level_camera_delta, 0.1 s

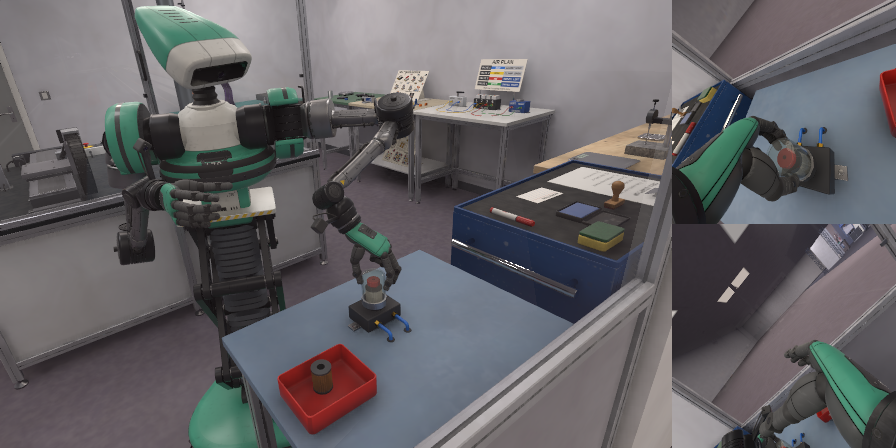R -244 258 752, 100 4 4, 4 -9 -100, 96, tips 15 -12 123, 21 106 124, 4 106 125, -13 107 122, -28 104 102. L 49 512 804, -2 100 0, -94 -2 35, 48, tips 15 -16 124, 24 -80 125, 6 -78 125, -10 -43 56, -22 -42 51. Base. Camera 611, -3 41 91, 100 7 0

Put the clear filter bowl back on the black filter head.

R500500500t500500500 L499501500499558500485t501471493i500515498m500513497r500501500l501500500 B500500500
